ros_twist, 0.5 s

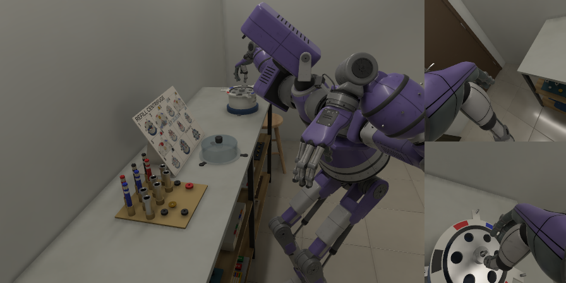R 5 -809 187, 0 0 -100, 39 -92 0, 38, tips 15 20 125, 24 73 125, 6 73 125, -10 40 66. L 330 400 341, 0 0 -100, -92 -39 0, 96, tips 15 12 123, 21 -106 124, 4 -106 125, -13 -107 122. Base. Camera 708 918 731, -24 -86 -45, -95 31 -7

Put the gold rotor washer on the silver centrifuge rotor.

right_twist: {linear: {x: 0.000, y: 0.000, z: 0.000}, angular: {x: 0.00, y: 0.00, z: 0.00}}
right_gripper: {position: 0.038}
right_thumb: {thumb_x: 0.000, thumb_y: 0.000, thumb_z: 0.000}
right_index: {index_x: 0.000, index_y: 0.000, index_z: 0.000}
right_middle: {middle_x: 0.000, middle_y: 0.000, middle_z: 0.000}
right_ring: {ring_x: 0.000, ring_y: 0.000, ring_z: 0.000}
left_twist: {linear: {x: 0.000, y: 0.000, z: 0.000}, angular: {x: 0.00, y: 0.00, z: 0.00}}
left_gripper: {position: 0.096}
left_thumb: {thumb_x: 0.000, thumb_y: 0.000, thumb_z: 0.000}
left_index: {index_x: 0.000, index_y: 0.000, index_z: 0.000}
left_middle: {middle_x: 0.000, middle_y: 0.000, middle_z: 0.000}
left_ring: {ring_x: 0.000, ring_y: 0.000, ring_z: 0.000}
cmd_vel: {linear: {x: 0.048, y: 0.070}, angular: {z: 0.000}}
